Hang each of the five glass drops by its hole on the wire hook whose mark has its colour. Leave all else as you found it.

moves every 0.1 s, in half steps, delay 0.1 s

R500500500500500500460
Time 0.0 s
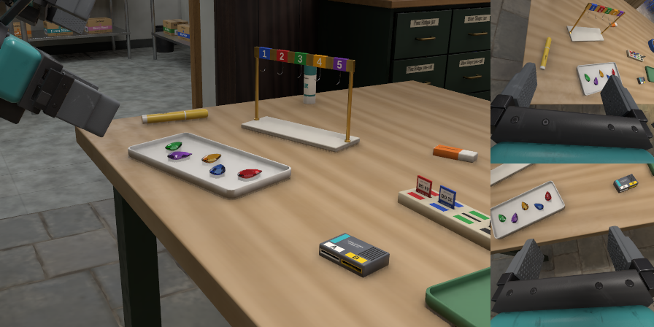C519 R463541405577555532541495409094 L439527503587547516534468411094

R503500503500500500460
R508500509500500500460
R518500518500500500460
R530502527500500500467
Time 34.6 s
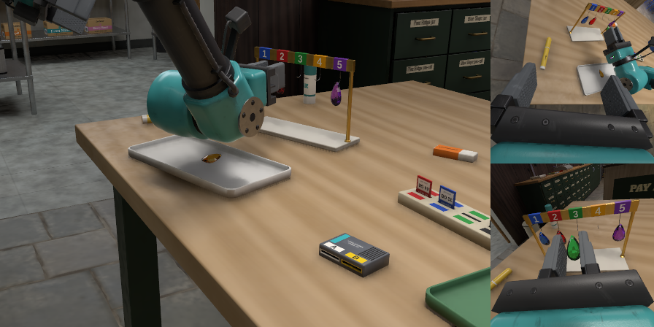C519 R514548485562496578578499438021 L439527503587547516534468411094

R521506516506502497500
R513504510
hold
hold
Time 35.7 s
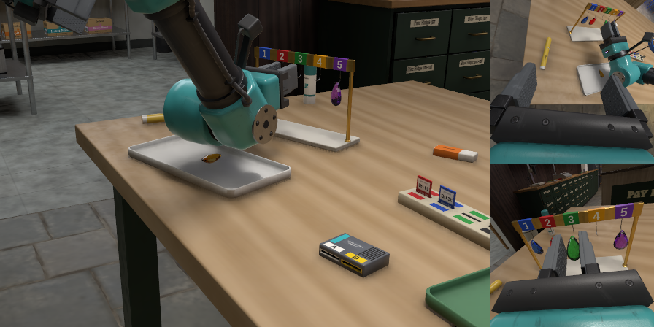C519 R519549489563492577578500437021 L439527503587547516534468411094

R504504504
R503504503
R503504503
R503504503
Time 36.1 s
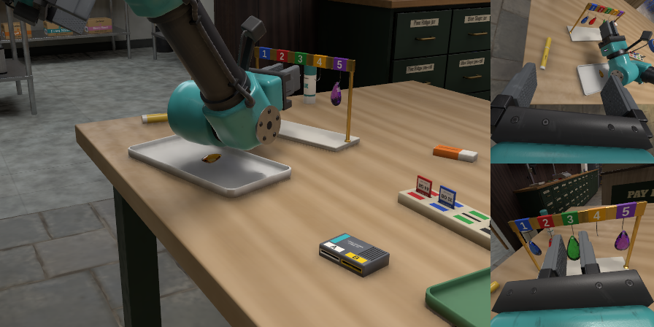C519 R520550490563492577578500437021 L439527503587547516534468411094

R503506506
R503504506
R504504504
R503504503
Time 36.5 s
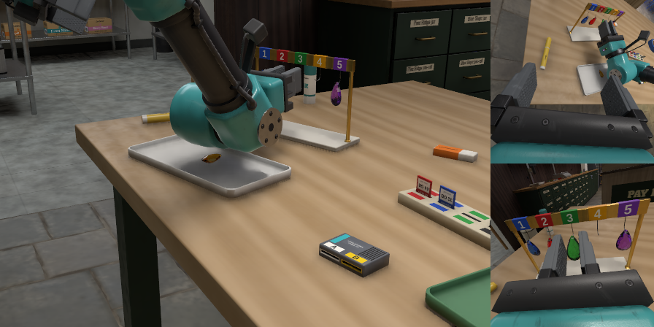C519 R520551491563492577577500437021 L439527503587547516534468411094

R503502503
hold
R500500500
hold
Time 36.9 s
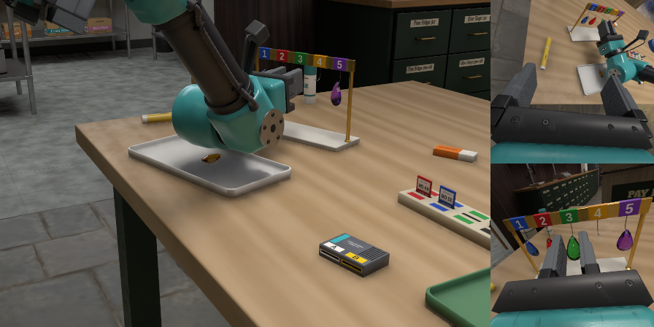C519 R521551491563492577578500437021 L439527503587547516534468411094

hold
R500500500500500500510
hold
hold
hold
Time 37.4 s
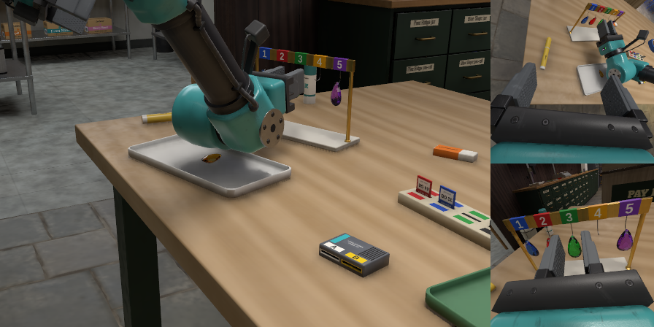C519 R521551491563492577578500437031 L439527503587547516534468411094

hold
hold
hold
R494498494
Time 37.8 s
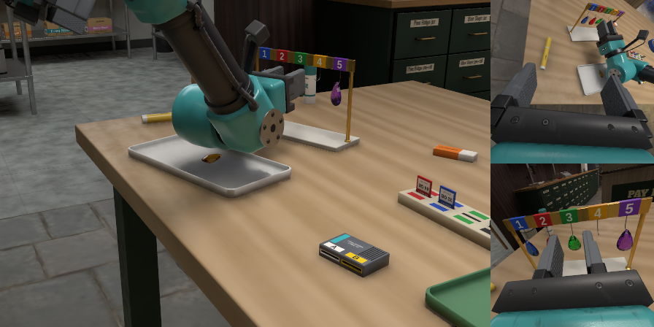C519 R521551491563492577578500437031 L439527503587547516534468411094

R490496487499500501500
R480496477494500506500
R472498469489500508500
R463500460483500514500
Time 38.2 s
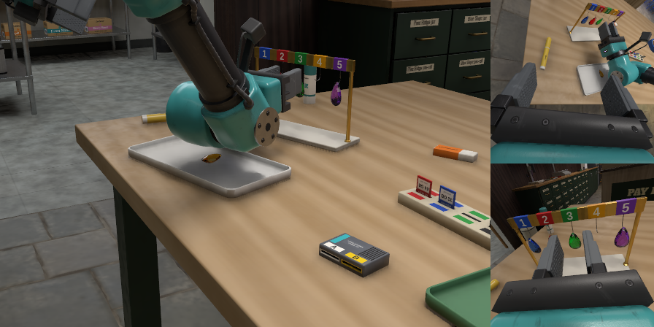C519 R517551488563496577578500437031 L439527503587547516534468411094

R456504456477500517500
R452506455473498521500
R452510455470498524500
R454514453470500524500
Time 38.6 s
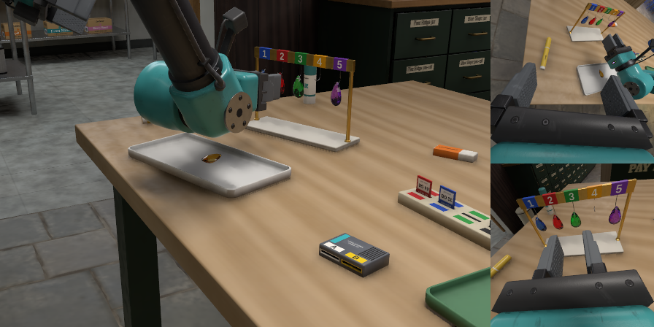C519 R508552478562518577578500437031 L439527503587547516534468411094

R455518455470500524500
R456522456470498524500
R456526459472498523500
R461530463476500518500
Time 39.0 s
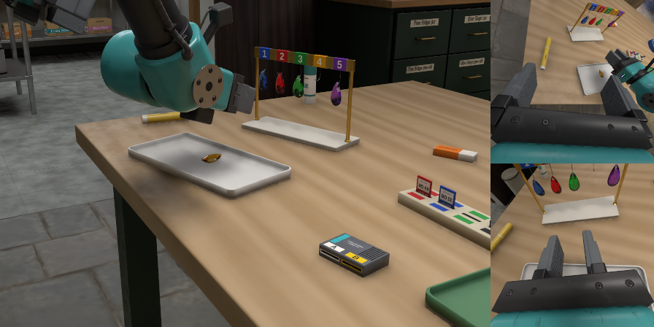C519 R497556468555545570578500438031 L439527503587547516534468411094

R466534469480500517500
R476536476483500514500
R485534484489500508500
R492526491493500504500
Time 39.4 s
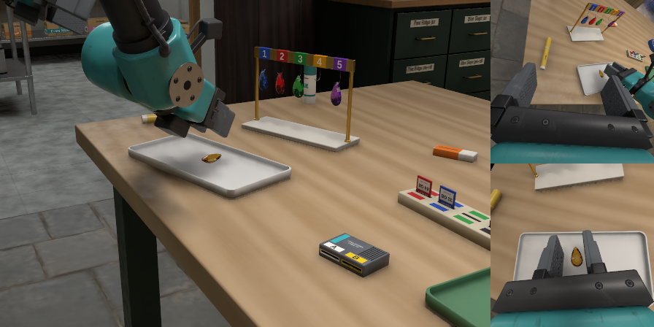C519 R491563462549560563578500438031 L439527503587547516534468411094

R497516497497500503500
R499508499
R500504500
hold
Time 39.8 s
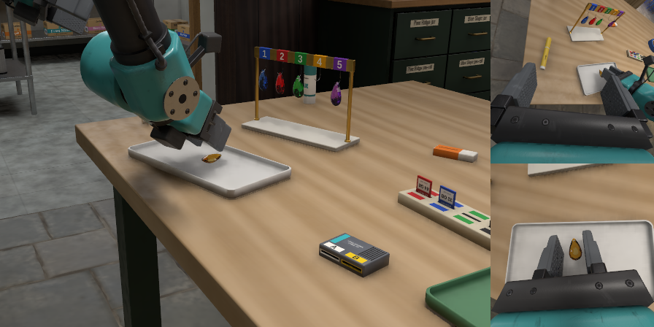C519 R490566461548562561579500438031 L439527503587547516534468411094

hold
hold
R500504500
R501508501
R501514501
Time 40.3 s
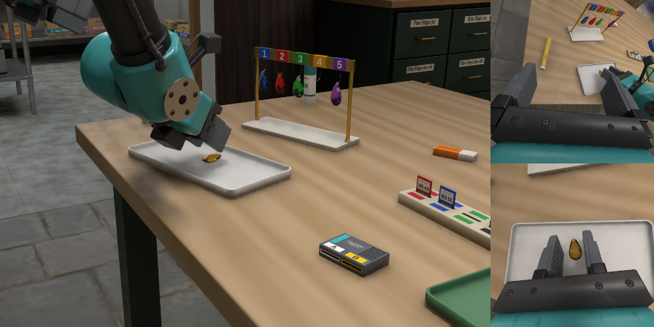C519 R490567461548562561579500438031 L439527503587547516534468411094

R500516500500502500500
R500516500
R500514500
R500510500
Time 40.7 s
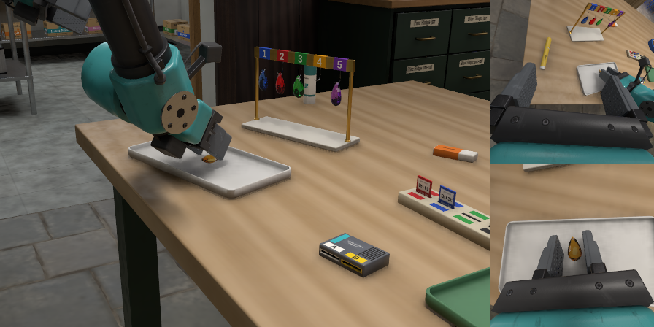C519 R490570461549562561578500437031 L439527503587547516534468411094

R500506500
hold
hold
R500500500500500500469
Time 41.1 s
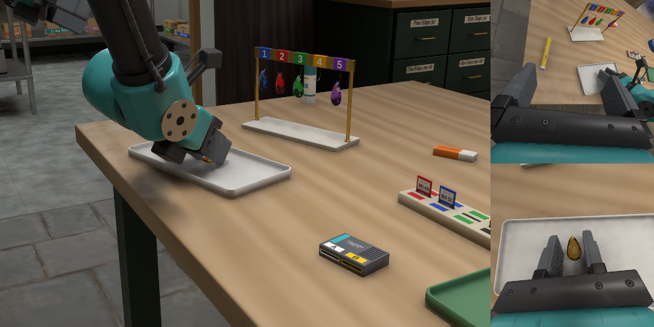C519 R490571461549562561578500437031 L439527503587547516534468411094

hold
hold
hold
hold
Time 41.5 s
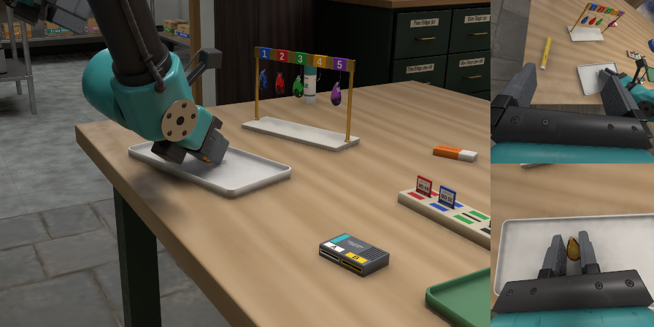C519 R490571461549562561578500437021 L439527503587547516534468411094

hold
R500492500
R501482501500500497500
R506470503504500493500
R511460506510502490500
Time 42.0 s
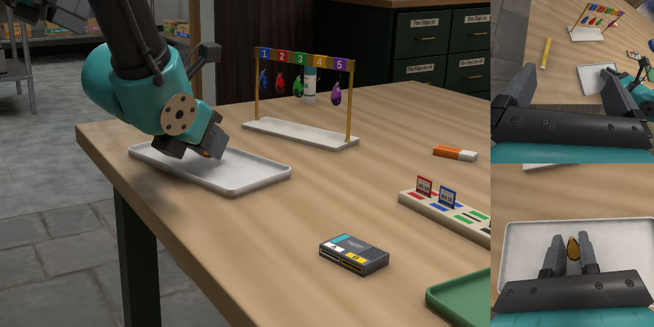C519 R491568461550561562578499437020 L439527503587547516534468411094

R523448511516504487500
R535442516521504485500
R547446521527506482500
R554452526531506480500
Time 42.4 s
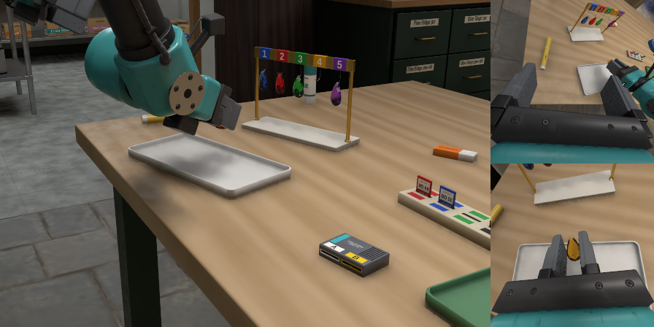C519 R496557464557547567576500435020 L439527503587547516534468411094

R558460530533504479500
R561468530533504479500
R564478536533504479500
R562482537530502479500
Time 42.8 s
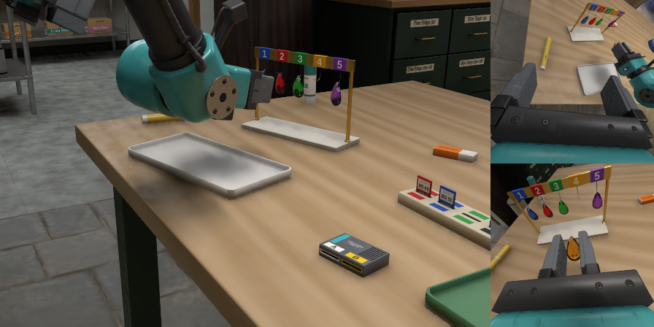C519 R510549471565521573574504433020 L439527503587547516534468411094

R555490536526500480500
R548496531523500483500
R537502528517500486500
R528504526511500489500
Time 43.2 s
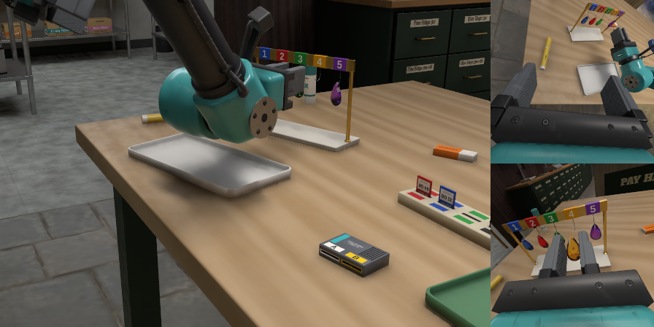C519 R521548478567498574574506433020 L439527503587547516534468411094

R521504518507500493500
R514504511
hold
hold
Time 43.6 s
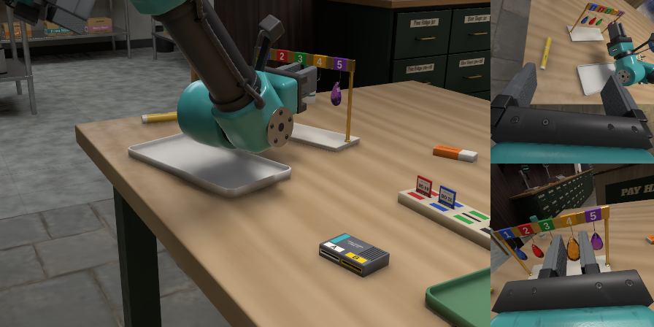C519 R526548482566492574575506434020 L439527503587547516534468411094

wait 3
R503504503
R506506509
R506506509
R504502504
